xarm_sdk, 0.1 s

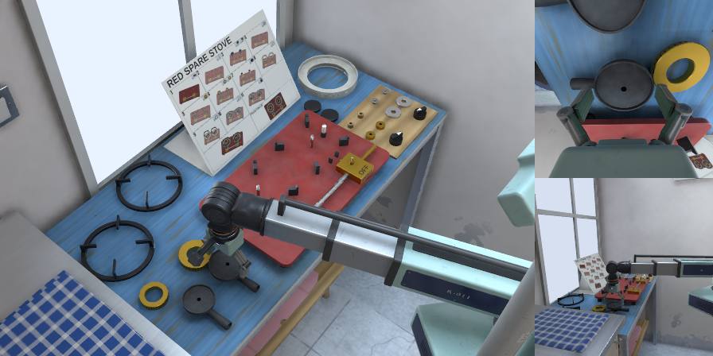R 354 614 39, 0 0 -100, 72 69 0, 95. Base. Camera -433 630 1241, 65 -9 -75, -14 -99 0
arm.set_servo_cartesian([354.3, 614.1, 38.6, -179.9, 0.0, 133.6])
arm.set_gripper_position(841)
base.move(0.0, 0.0, 0.0)

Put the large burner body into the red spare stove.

arm.set_servo_cartesian([354.3, 614.1, 26.6, -179.9, 0.0, 133.6])
base.move(-0.2, 0.1, 0.0)
